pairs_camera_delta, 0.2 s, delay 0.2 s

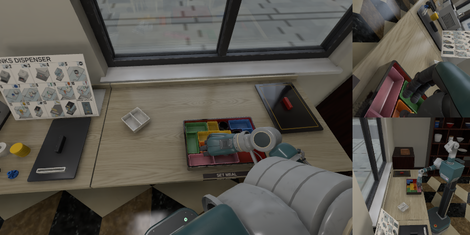R 136 133 644, -11 28 95, -99 2 -12, 17, tips 15 30 124, 24 63 126, 6 63 125, -10 41 65, -22 40 58. Base. Head -29 56. Camera 701, 0 -56 -83

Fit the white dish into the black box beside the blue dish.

position x=-86 y=-49 z=+22 rotation rx=+0.5 ry=-5.6 rz=-8.7 grip=+1 thumb thumb_x=+0 thumb_y=+0 thumb_z=+0 index index_x=+0 index_y=+0 index_z=+0 middle middle_x=+0 middle_y=+0 middle_z=+0 ring ring_x=+0 ring_y=-1 ring_z=+1 little little_x=+1 little_y=-1 little_z=+1 | base forward=+0 left=+0 turn_left=+0.0
